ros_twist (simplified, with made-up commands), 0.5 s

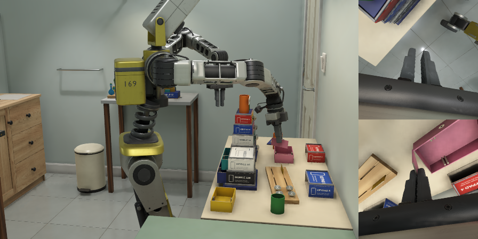R 537 -30 103, 14 -12 -98, 66 75 0, 1. L 340 199 221, 1 0 -100, -98 -20 -1, 11. Base. Camera -120 -1643 577, 14 97 -22, 99 -15 -2

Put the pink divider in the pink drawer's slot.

right_twist: {linear: {x: 0.065, y: 0.064, z: -0.029}, angular: {x: 0.02, y: 0.05, z: 0.63}}
right_gripper: {position: 0.000}
left_twist: {linear: {x: 0.000, y: 0.000, z: 0.000}, angular: {x: 0.00, y: 0.00, z: 0.00}}
left_gripper: {position: 0.011}
cmd_vel: {linear: {x: 0.000, y: 0.000}, angular: {z: 0.000}}
